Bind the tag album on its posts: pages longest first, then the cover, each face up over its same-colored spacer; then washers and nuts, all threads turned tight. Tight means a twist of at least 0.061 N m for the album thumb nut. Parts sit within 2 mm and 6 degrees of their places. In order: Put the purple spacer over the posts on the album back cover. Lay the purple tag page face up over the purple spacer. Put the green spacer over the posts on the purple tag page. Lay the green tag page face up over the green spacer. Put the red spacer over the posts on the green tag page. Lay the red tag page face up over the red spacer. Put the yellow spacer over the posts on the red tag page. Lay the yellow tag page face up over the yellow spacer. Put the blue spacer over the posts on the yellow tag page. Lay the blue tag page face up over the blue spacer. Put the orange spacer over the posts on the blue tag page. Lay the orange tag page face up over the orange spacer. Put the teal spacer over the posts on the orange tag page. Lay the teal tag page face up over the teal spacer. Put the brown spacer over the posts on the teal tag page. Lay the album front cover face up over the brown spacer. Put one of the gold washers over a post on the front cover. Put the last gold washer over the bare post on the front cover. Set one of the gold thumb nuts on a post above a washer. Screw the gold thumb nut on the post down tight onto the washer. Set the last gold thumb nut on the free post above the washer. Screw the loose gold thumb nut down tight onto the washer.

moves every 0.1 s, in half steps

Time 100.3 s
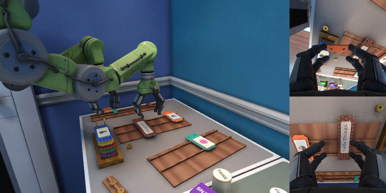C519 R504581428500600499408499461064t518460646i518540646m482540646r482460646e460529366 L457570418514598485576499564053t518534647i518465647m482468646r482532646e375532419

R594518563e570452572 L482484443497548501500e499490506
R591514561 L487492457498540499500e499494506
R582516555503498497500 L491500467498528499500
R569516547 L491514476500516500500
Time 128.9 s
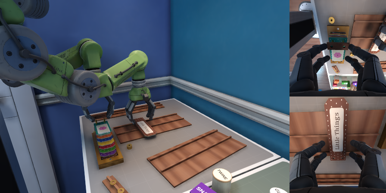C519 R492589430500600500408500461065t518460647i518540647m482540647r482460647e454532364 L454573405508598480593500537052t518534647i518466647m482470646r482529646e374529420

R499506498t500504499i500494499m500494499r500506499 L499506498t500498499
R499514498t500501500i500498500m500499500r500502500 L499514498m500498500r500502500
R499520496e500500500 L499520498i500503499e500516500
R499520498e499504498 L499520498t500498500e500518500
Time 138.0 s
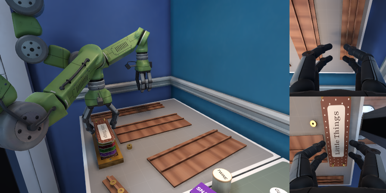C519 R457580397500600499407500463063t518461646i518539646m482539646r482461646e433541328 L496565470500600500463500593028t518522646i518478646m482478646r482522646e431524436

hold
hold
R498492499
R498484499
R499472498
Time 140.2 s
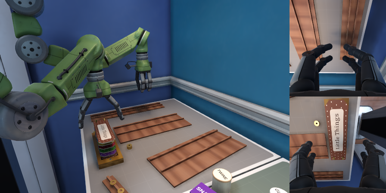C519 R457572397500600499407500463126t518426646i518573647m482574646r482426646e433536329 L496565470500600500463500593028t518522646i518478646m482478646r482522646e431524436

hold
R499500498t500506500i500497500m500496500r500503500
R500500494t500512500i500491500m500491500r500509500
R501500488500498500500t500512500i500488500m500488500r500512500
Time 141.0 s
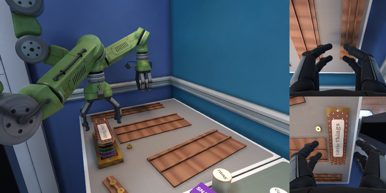C519 R460573391501600498408500460094t518443647i518553647m482553647r482447647e432536325 L496565470500600500463500593028t518522646i518478646m482478646r482522646e431524436

R521506448496492499500t500506500i500489499m500488500r500512499
R524506440497490497500t500507500i500488494m500488495r500512494
R525504436497490497500t500508500i500488489m500488490r500512488
R525506434495490496500t500509499i500487486m500488485r500512486
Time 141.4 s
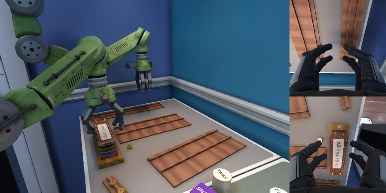C519 R465574379503600497411501454069t518452647i518537639m482537640r482464638e428535318 L496565470500600500463500593028t518522646i518478646m482478646r482522646e431524436

R525506434495490496500t500509495i500489490m500490489r500510490
R525506434495490496500t500509491i500490494m500490493r500510495
R525506436495490496500t500509488i500491498m500490498r500510498
R527506437495490496500t500511489i500494499m500494499r500506499
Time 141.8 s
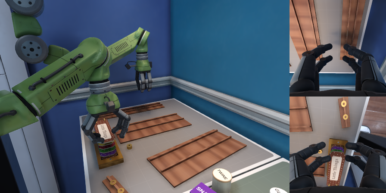C519 R471575366505600494415501448044t518465636i518524631m482525631r482476631e421534312 L496565470500600500463500593028t518522646i518478646m482478646r482522646e431524436

R527506437495490496500t500510493i500495500m500495500r500505500
R525504436495490496500t500508496m500497500
R525504436495490496500t500508499i500498500r500502500
R525504436495490496500t500502499r500501499
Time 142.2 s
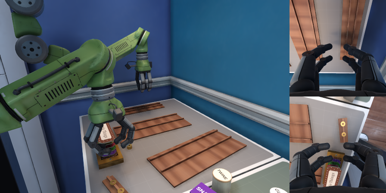C519 R476576352507599492419501441029t518476631i518521631m482521631r482479631e414532311 L496565470500600500463500593028t518522646i518478646m482478646r482522646e431524436

R525506436493490496500t500502499i500497498m500497498r500504498e467490507
R525508436493490496500t500501500i500499500m500499500r500501500
R524512440493488496500i500498500m500498500r500501500
R522518446495488494500t500502500i500498500m500497500r500502500e478514519
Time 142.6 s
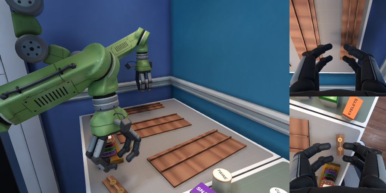C519 R482579340510599488424500435026t518477631i518519630m482519630r482481630e408531314 L496565470500600500463500593028t518522646i518478646m482478646r482522646e431524436

R519526456497492497500t500502500i500501500m500501500r500498500e485520516 Le502502501
R512536466t500502500
R508536479
R501536488
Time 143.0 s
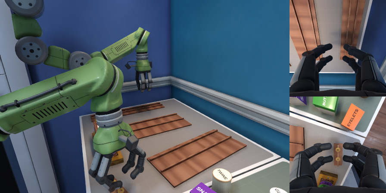C519 R484586334511599488425500433025t518479631i518520630m482520630r482479630e405534317 L496565470500600500463500593028t518522646i518478646m482478646r482522646e431524436

R500530494
R499524496
R498516499
R498510499
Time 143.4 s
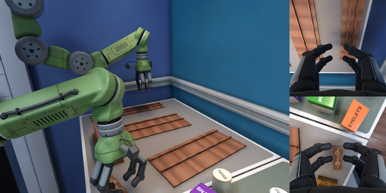C519 R484590333511599487425500433025t518479631i518520630m482521630r482479630e405536317 L496565470500600500463500593028t518522646i518478646m482478646r482522646e431524436

hold
hold
hold
R498506499
R500514500
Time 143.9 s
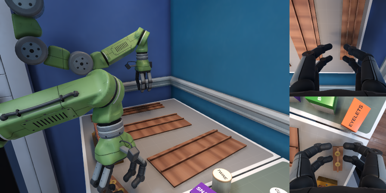C519 R485592333511599487425500433025t518479631i518520630m482521630r482479630e404536317 L496565470500600500463500593028t518522646i518478646m482478646r482522646e431524436

R500520500499500498500
R500522500
R498520499
R498514499
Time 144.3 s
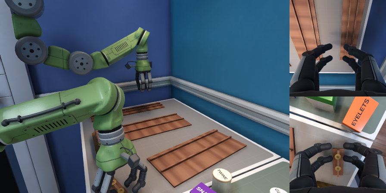C519 R485596333512598487425500433025t518479631i518520630m482521630r482479630e404537317 L496565470500600500463500593028t518522646i518478646m482478646r482522646e431524436

R498508499
hold
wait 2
Rt500505500i500495500m500495500r500505500
hold
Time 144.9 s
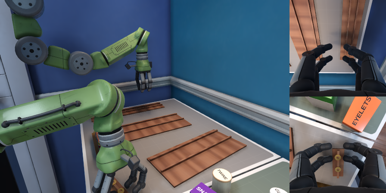C519 R485597333512598487425500433024t518480630i518520630m482520630r482480630e404537317 L496565470500600500463500593028t518522646i518478646m482478646r482522646e431524436

Rt500505500i500495500
Rt500503500i500495500m500495500r500505500
Rt500502500r500505500
Rt500503500
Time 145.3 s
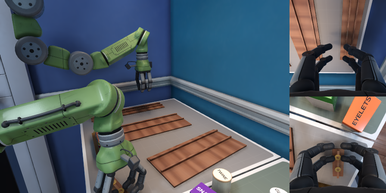C519 R485597333512598487425500433012t518486631i518513630m482514631r482486630e404537317 L496565470500600500463500593028t518522646i518478646m482478646r482522646e431524436

Rt500499499i500499499m500498499r500501499
Rt500499499i500498498r500502498
hold
Ri500499500m500498499
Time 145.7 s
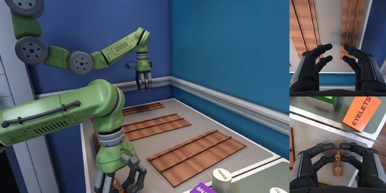C519 R485597333512598487425500433010t518485630i518511629m482514630r482487629e404537317 L496565470500600500463500593028t518522646i518478646m482478646r482522646e431524436

Rr500501500
hold
hold
hold
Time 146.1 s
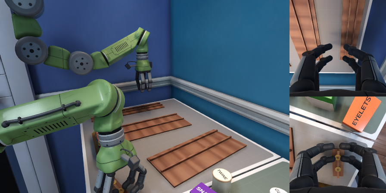C519 R485597333512598487425500433010t518485630i518511630m482514630r482486630e404537317 L496565470500600500463500593028t518522646i518478646m482478646r482522646e431524436

hold
hold
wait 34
R498494499
R498486499
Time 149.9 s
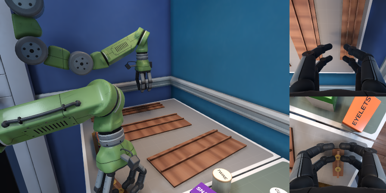C519 R485596333512598487425500433010t518485630i518511630m482513630r482486630e404537317 L496565470500600500463500593028t518522646i518478646m482478646r482522646e431524436

R498466501t500502500i500498499m500497499r500503499
R496444505
R494432519500496500500
R486434540501490502500i500499500
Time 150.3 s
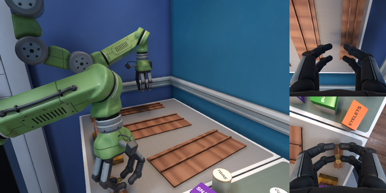C519 R484586335513598487426501433007t518487630i518510629m482513630r482487630e405535316 L496565470500600500463500593028t518522646i518478646m482478646r482522646e431524436

R483448553501480504500
R484468556501470504500
R482482561501462504500
R479488573501460504500
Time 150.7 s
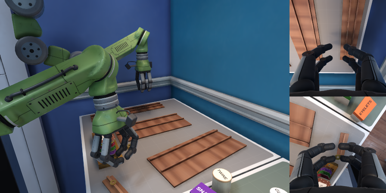C519 R481579347512599489441499420006t518487630i518509629m482513630r482487630e410533312 L496565470500600500463500593028t518522646i518478646m482478646r482522646e431524436

R474488584503460505500
R472488590503460505500
R471488592502458507500
R471488592502458507500
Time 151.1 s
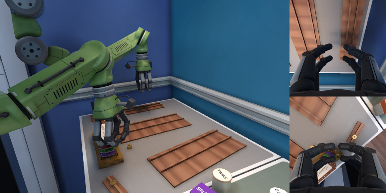C519 R476576365511599493466497406006t518487630i518509629m482513630r482487630e420533312 L496565470500600500463500593028t518522646i518478646m482478646r482522646e431524436

R469488591503460505500
R470488591503460505500
R470488591503460505500
R470488589505460506500
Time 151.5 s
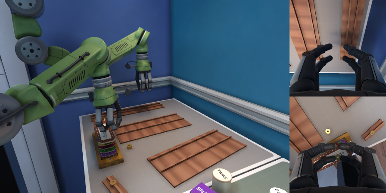C519 R470574384510599496495497400006t518487630i518509629m482513630r482487630e429532320 L496565470500600500463500593028t518522646i518478646m482478646r482522646e431524436

R470488589505460506500
R470488591503458505500
R471490585503460505500
R475490572503462505500
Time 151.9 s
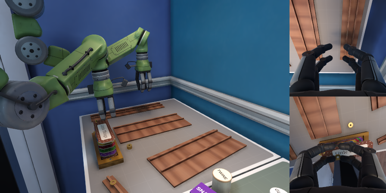C519 R463572402507600500523498403006t518487630i518509629m482513630r482487630e434531333 L496565470500600500463500593028t518522646i518478646m482478646r482522646e431524436

R482500555503470505500
R486516540503482503500
R491526524
R495524511502498501500
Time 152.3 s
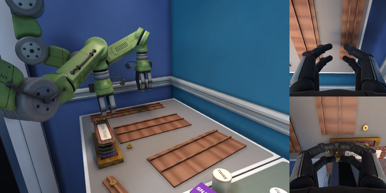C519 R460575412504600501537500407006t518487630i518509629m482513630r482487630e436532339 L496565471500600500463500593028t518522646i518478646m482478646r482522646e431524436

R498516501
R498508499
hold
hold
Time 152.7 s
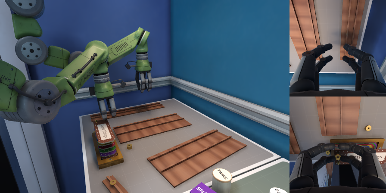C519 R460577412504600502538500407006t518487630i518509629m482513630r482487630e436533340 L496565470500600500463500593028t518522646i518478646m482478646r482522646e431524436

hold
R499504496
R501510496
R501514496
R499514498
